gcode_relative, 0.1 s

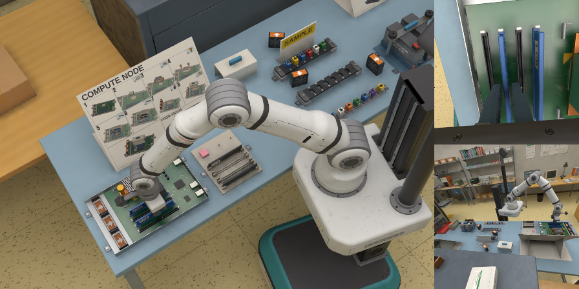R 611 -128 45, 0 0 -100, 24 -97 0, 14. Base. Camera 578 657 1558, -13 -52 -84, -94 33 -6

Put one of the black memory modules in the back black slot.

G91 G1 X-0.7 Y0.0 Z5.5
